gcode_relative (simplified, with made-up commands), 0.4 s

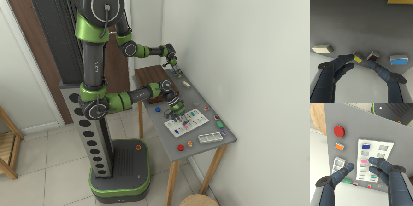R 403 -148 912, 25 5 -97, -59 80 -11, 34, tips 0 -26 145, 12 25 146, -12 25 146. L 493 437 836, 46 -13 -88, -21 95 -24, 32, tips 0 25 145, 12 -24 147, -12 -24 147. Base. Camera 192 -831 1700, 7 73 -68, 100 -8 2

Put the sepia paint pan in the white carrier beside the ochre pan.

T1 G91 G1 X0.0 Y0.0 Z0.0 A0.0 B0.0 C0.0 S34.0
T2 G91 G1 X-10.9 Y-23.8 Z-0.6 A0.0 B0.0 C0.0 S34.2
T2 M100 (thumb) 0.0 1.2 0.1
